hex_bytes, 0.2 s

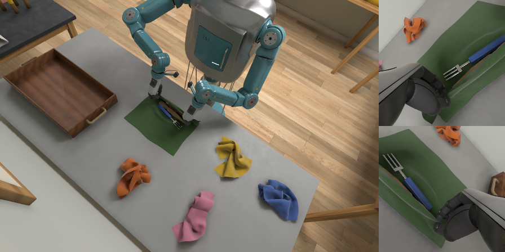R -62 933 693, 18 95 26, -57 32 -76, 0, tips 16 42 122, 21 55 124, 4 57 124. L 116 934 556, 19 95 25, 57 -32 76, 0, tips 15 -41 122, 20 -55 124, 4 -57 124. Base. Camera 1792, 10 87 48, 99 -12 0

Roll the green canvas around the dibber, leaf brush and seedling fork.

80181A7FD80F8007FFFFF8008008008008008008008008007FA7EE7F97F0800800FFD800800800800800800800800800800800800
